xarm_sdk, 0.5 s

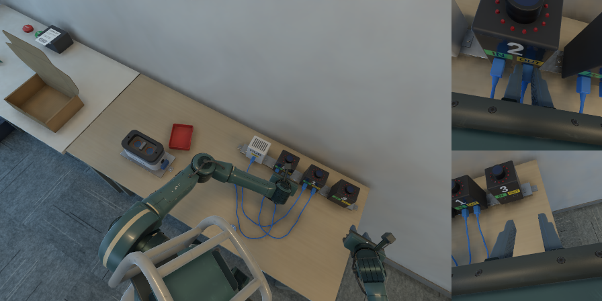R 491 -374 996, 70 1 -72, 2 -100 0, 36. L 596 -68 858, 69 5 -72, 7 -100 -1, 15. Base. Camera 93 -24 1889, 40 21 -89, 55 -83 5
right.set_servo_cartesian([491.3, -374.3, 996.1, 179.7, -44.3, 1.3])
right.set_gripper_position(276)
left.set_servo_cartesian([596.0, -67.8, 858.0, -179.5, -43.8, 3.6])
left.set_gripper_position(114)
base.move(0.0, 0.0, 0.0)

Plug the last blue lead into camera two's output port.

right.set_servo_cartesian([488.9, -356.6, 995.7, 179.7, -44.3, 2.3])
left.set_servo_cartesian([595.7, -68.0, 858.5, -179.5, -43.8, 3.7])
left.set_gripper_position(191)
